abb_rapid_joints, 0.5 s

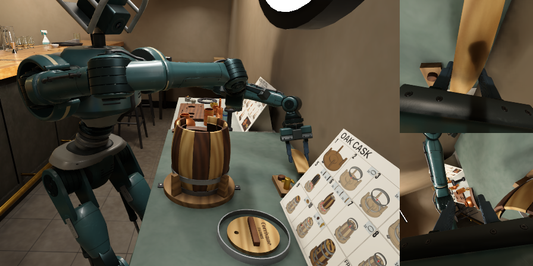R joints 104 10 -99 73 -26 50 28, 461 165 307, -22 81 -54, 14 -52 -84, 46. L joints 75 41 -78 50 90 -66 -63, 651 358 70, 31 -20 -93, 90 39 21, 48. Torso joints 379. Base. Camera 784 -668 531, -45 82 -36, 87 50 4
T_ROB_R: MoveAbsJ [104.1,9.5,-99.2,73.3,-26.3,50.3,27.7], vmax, fine, tool0;
T_ROB_R: g_MoveTo 45.9;
T_ROB_L: MoveAbsJ [75.2,41.5,-77.6,49.8,89.9,-65.5,-63.5], vmax, fine, tool0;
T_ROB_L: g_MoveTo 48.3;
Set_torso [378.9];
Set_base [0.0,0.0,0.0];

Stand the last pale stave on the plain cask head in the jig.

T_ROB_L: MoveAbsJ [67.2,67.7,-68.6,88.6,107.8,-57.6,-58.3], vmax, fine, tool0;
T_ROB_L: g_MoveTo 38.4;
